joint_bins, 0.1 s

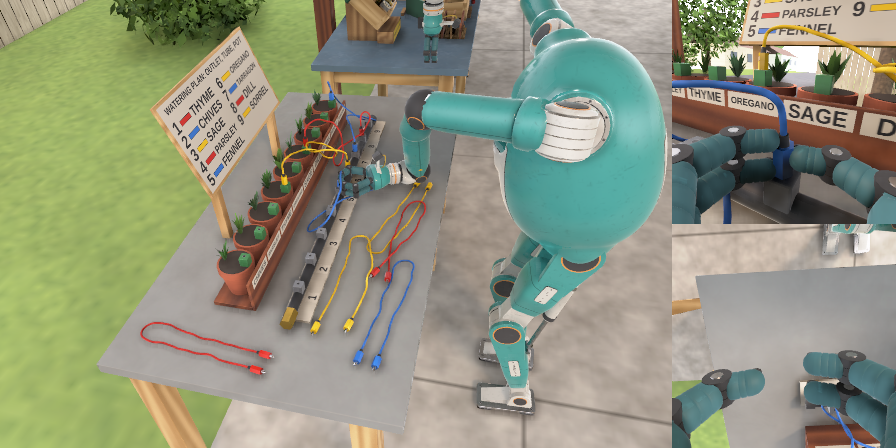R joints 47 98 -23 110 104 -99 -58, 366 -422 224, -2 1 -100, 1 100 1, 26, tips 0 -22 129, 12 21 130, -12 21 131. L joints 104 -3 -140 78 -138 100 67, 568 60 67, 91 41 2, 41 -91 1, 7, tips 0 12 128, 12 -11 130, -12 -12 130. Torso joints 474. Base. Camera 196 1203 933, 25 -72 -65, -96 -25 -8

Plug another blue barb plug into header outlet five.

128 128 128 128 128 128 128 53 128 128 128 128 128 128 128 128 128 128 128 128 128 128 128 128 0 128 128 128 128 128 128 128 128 128 128 128 128 128
